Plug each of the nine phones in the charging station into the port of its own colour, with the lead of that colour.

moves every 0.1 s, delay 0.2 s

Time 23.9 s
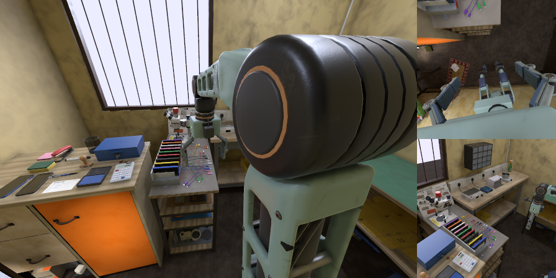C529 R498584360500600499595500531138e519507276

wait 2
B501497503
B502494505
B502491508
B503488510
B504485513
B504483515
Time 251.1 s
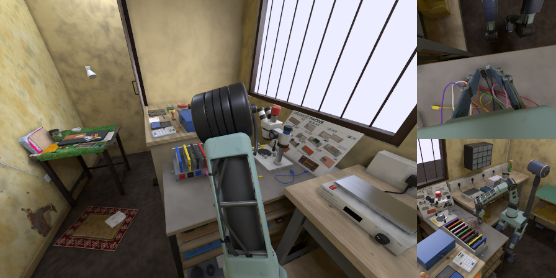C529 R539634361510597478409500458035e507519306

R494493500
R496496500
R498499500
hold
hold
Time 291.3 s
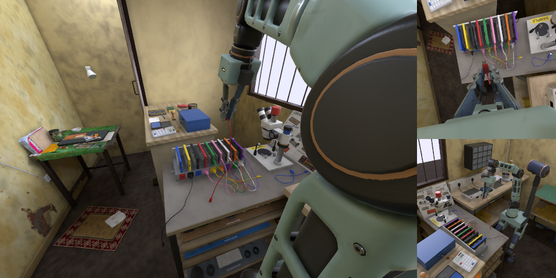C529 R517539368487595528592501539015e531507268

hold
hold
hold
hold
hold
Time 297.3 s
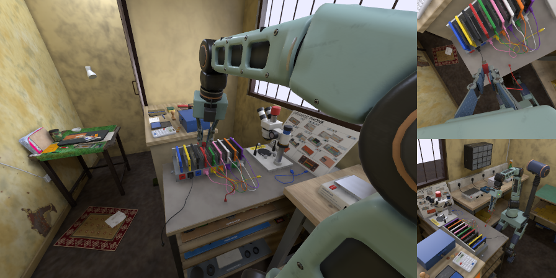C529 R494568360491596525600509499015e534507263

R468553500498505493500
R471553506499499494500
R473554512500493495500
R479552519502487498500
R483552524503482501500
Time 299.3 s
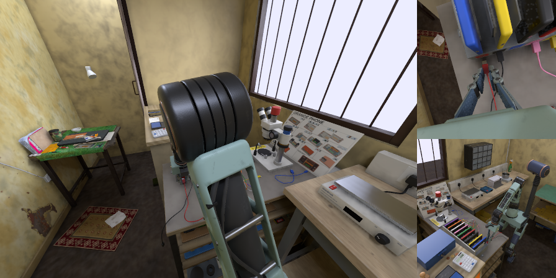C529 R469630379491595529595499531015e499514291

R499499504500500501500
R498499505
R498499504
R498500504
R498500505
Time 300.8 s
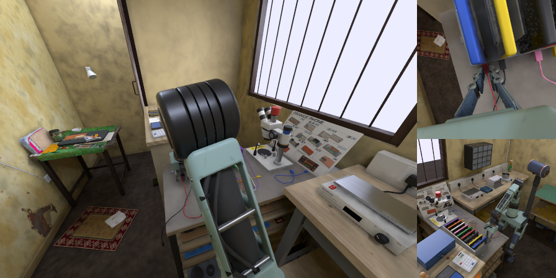C529 R467629385491596527595500532015e496517296

hold
hold
hold
hold
hold
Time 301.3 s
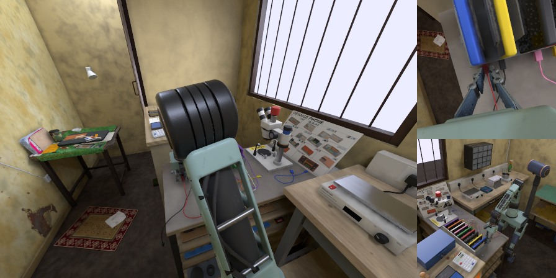C529 R467629385491596527595500531015e496517296

hold
hold
R498500508
R499500505502500501510
R500500503502500501509
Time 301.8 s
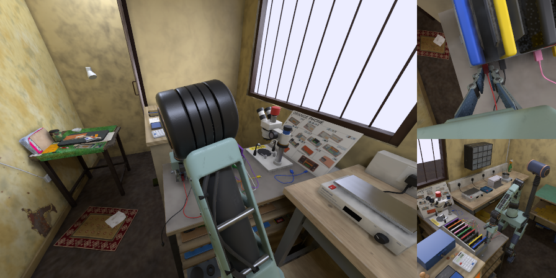C529 R467629385491596527595500531015e496517296

R501499500
R502496494
R503490493501501500493
R507480490500504499500
R512470486499508499500
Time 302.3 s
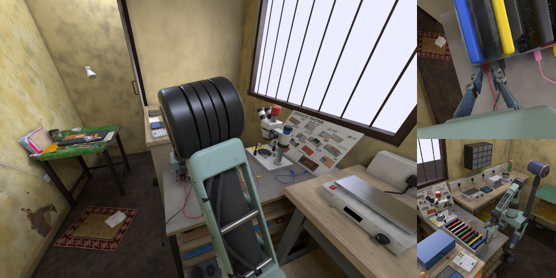C529 R468627384490595529595500531018e498515293

R521463482498515498500
R530461479497523496500
R538467474498533495500
R545476471500540494500
R550489469504543493500
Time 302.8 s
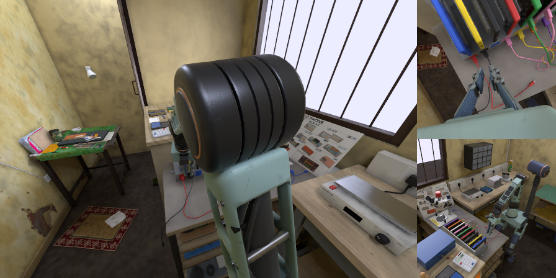C529 R481609373505596527600496495017e508509279

R550499469508543492500
R549509469513542492500
R547517470516541492500
R535526476514531494500
R523533484509520496500
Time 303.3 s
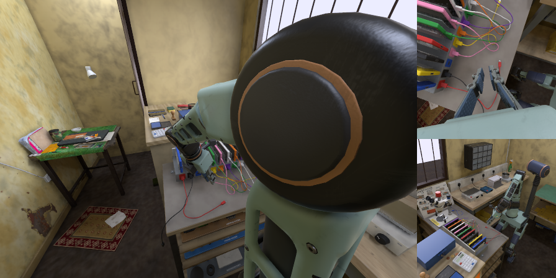C529 R507610357538588528567495426017e520507271

R511530492504510498500
R505522497
R501513499
R500505500500500500500
hold
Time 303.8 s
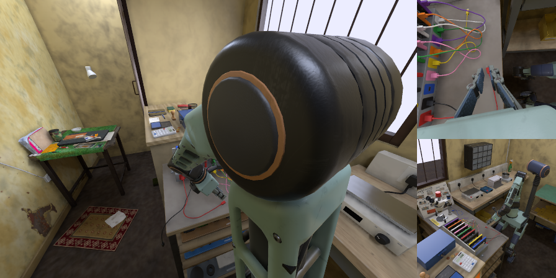C529 R514623352546584527551499414017e512508274

hold
hold
R500505499500499500500
R499512498500497500500
R500519498500496500500
R501522499500495500500
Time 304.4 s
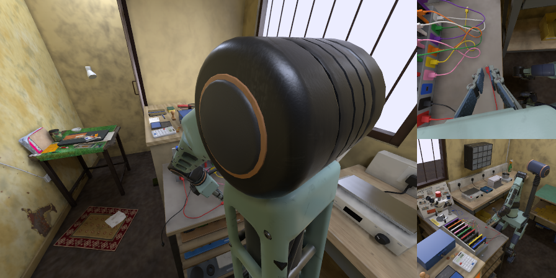C529 R514626352546584528553500415017e511508275

R503521501
R504517503500498500500
R504512503
R503507502
R502503501
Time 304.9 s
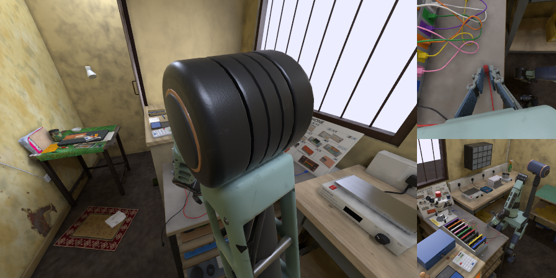C529 R515635353545584531557500418017e504510278

hold
R501502501500500500492
R501502500500500500492
R501502500500500500492
R501502500500500500494
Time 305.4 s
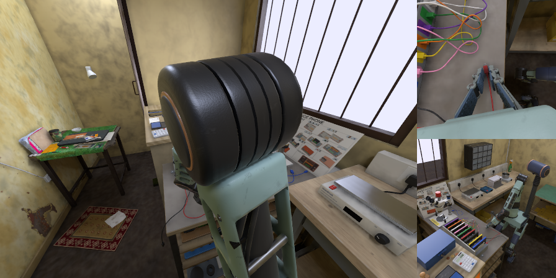C529 R515636353545584531557500418011e503510279

R501502500500500500494
R500502500500500500494
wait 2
R500496500
R500488501
R499475502499498497500
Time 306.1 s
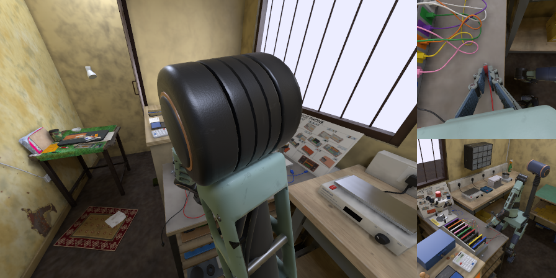C529 R515636353545584531557500418011e504510278

R497466505497494492500
R492462512493487483500
R488463519489481473500
R484471525486475465500
R482481528485472460500
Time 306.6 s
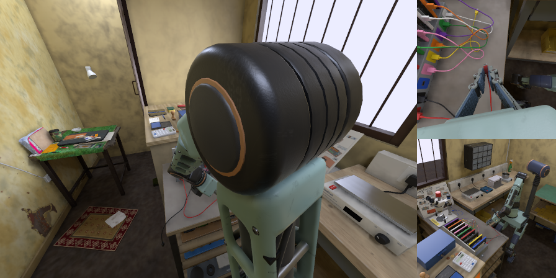C529 R513620356554578532567483428011e505509277

R482492529485470457500e435529515
R483500528486470457500
R484505529487470456500
R485507529490472457500
R485509529492474460500
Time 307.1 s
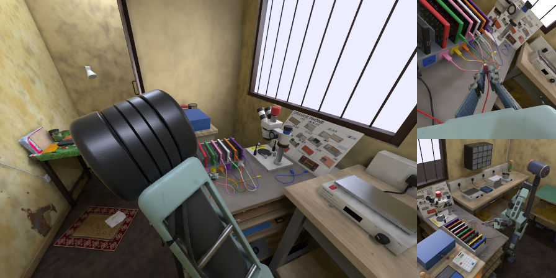C529 R505613371578537551554419476011e474524284

R486509529493477466500
R489508526495485477500
R492505522498492488500
R495503515499496495500
R497502509
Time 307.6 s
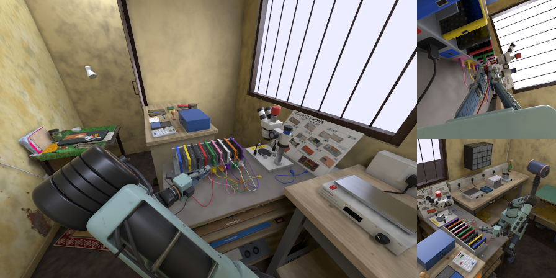C529 R497617386565500576502400498011e456543289

R499501504
R500500502
hold
hold
hold
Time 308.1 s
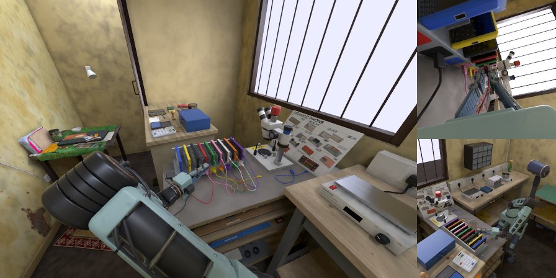C529 R496617390563499578499400499011e455544290

R499500502
R498500504
R498500505
R498499505
R498499505
R498500505
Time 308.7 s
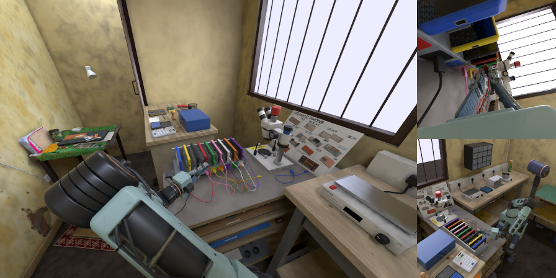C529 R495617392563499577499400499011e455544291

R498500505
R498500505
hold
hold
hold
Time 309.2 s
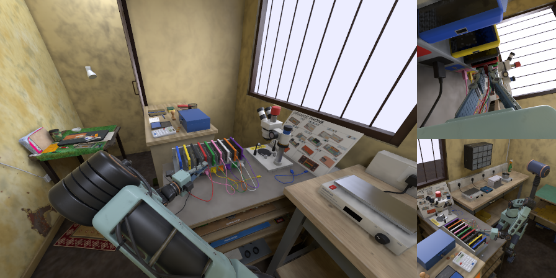C529 R495617394564499577499400499011e455545292

R498500505
R497500508
R497500509
R496500510
R496500511
hold
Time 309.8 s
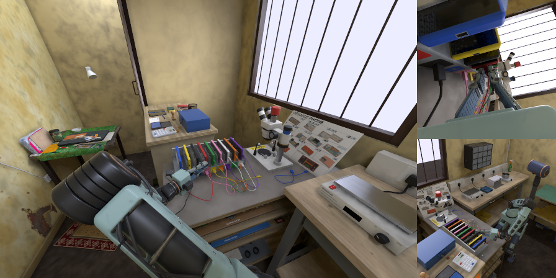C529 R494617395565499576499400499011e455546293

hold
R497500508
R498500505500497500510
R499500502500497500509
R501500498
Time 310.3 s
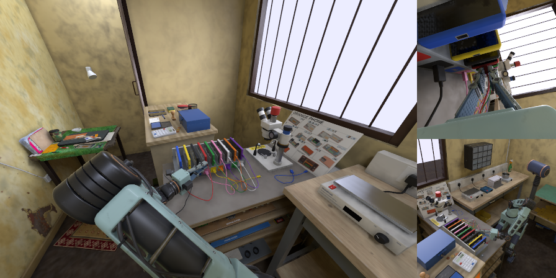C529 R494617395565499576499400499011e455546293

R499500492
R495500489
R488500481
R483499473
R481497470499503501500
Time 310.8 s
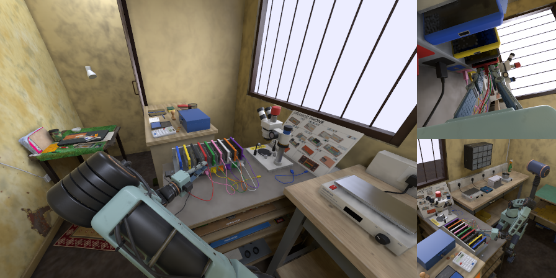C529 R493617391563499578499400499020e455544289

R485494473498506502500
R503487487495512505500
R523480500491518507500
R542476512488523509500
R552477517486525511500
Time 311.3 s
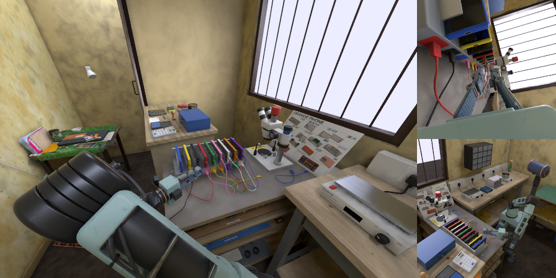C529 R489613380572507569505400505020e461535286

R558483519484522513500
R559488518484519514500
R562491518484517516500
R560496517485514518500
R562497515488511520500
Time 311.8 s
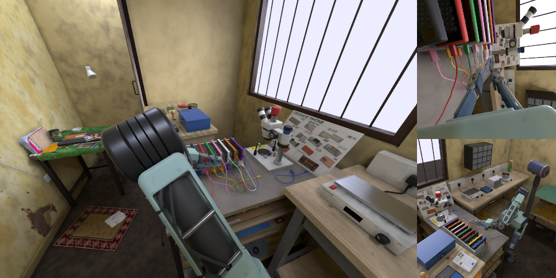C529 R518604388587541528534409525020e482526301

R562499514491509522500
R562498513495508523500
R563498513499508523500
R562497512503508523500
R562497512507509523500
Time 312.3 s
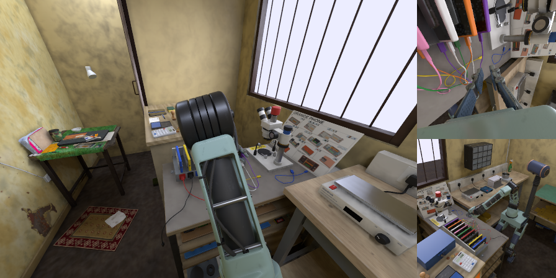C529 R551603396566575502572436529020e506522312

R564497510511510522500
R562498509513510520500
R562500509514511518500
R562504509514512517500
R562509507514512515500
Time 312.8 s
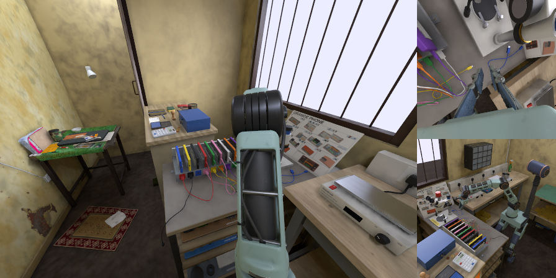C529 R585601402531595508595469506020e531524317

R561513507513511513500
R557520506511511511500
R550526505509509509500
R534533503506506505500
R522537502503505503500
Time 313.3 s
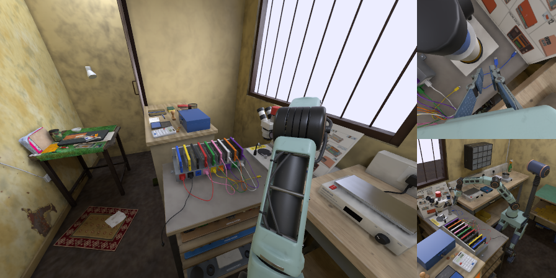C529 R617608406510596526598495481020e556535321

R507530502
R502520500
R499510500501500499500
hold
hold
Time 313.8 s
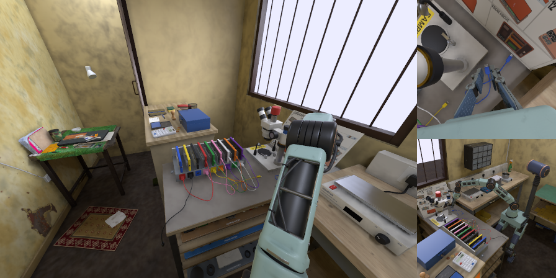C529 R625622407507595530597500476020e561540323

R499500500
hold
hold
R499504498
R498509495
R497514493
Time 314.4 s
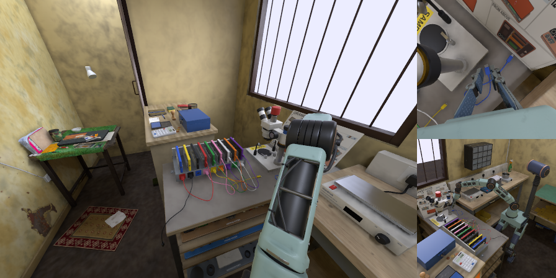C529 R625623407508595530597500476020e561539323

R497517493499501500500
R498518495
R498517498
R500514500
R500511502
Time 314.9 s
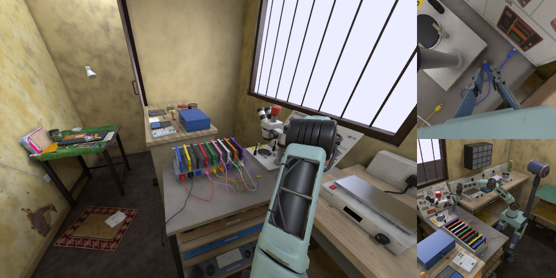C529 R624631404508595529597500475020e561539323

R501509502
R500506502
hold
hold
R500502501500500500490
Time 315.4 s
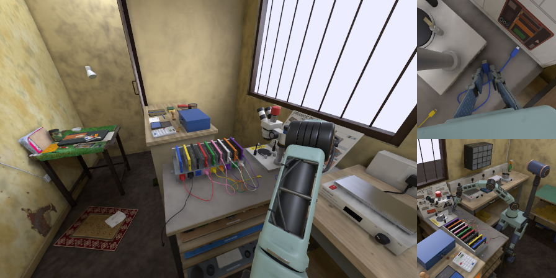C529 R624635405508595529597500475020e561541324

R500502501500500500490
R500502501500500500490
R501502500500500500484
hold
hold
hold
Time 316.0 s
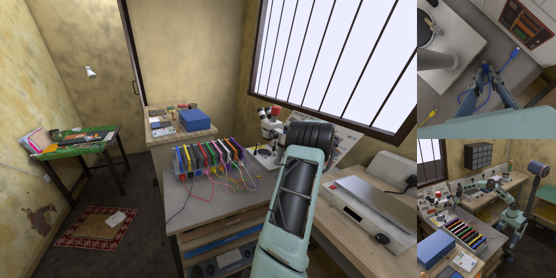C529 R624635405508595529597500475015e562541324

hold
R500498499
R499493497
R497484494
R496476491500499500500
R493466489
R490458488500498500500
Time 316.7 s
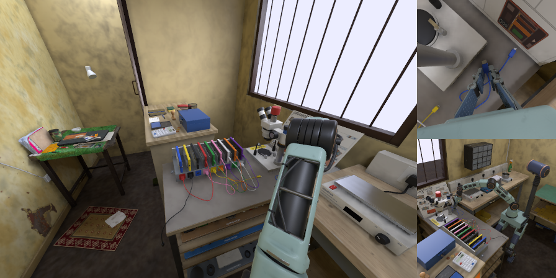C529 R622629402508595530597500476015e560537321

R487451486499496500500
R485449485499495501500
R483446487499495501500
R480445489500494500500
R478447492500493500500
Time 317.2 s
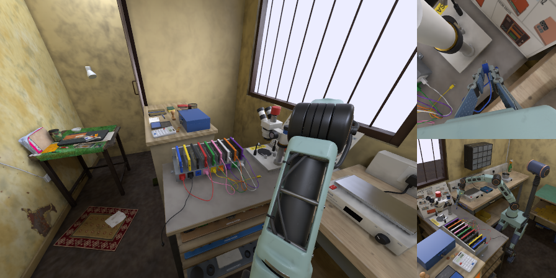C529 R615603395506595530598500482015e552525311

R476448494500492501500
R474448495499492501500
R473450495499491500500
R471452495500491500500
R469454495500491500500
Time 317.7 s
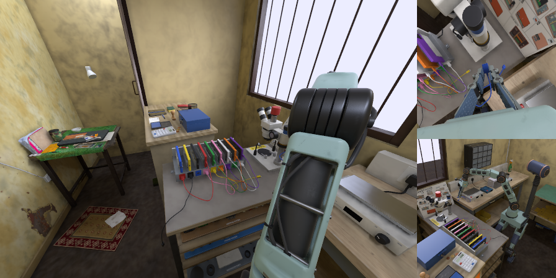C529 R602575391501595530600500497015e546518302

R468459495500490501500
R466463495499490501500
R464468493500490500500
R462474490500490500500
R461482488500491501500
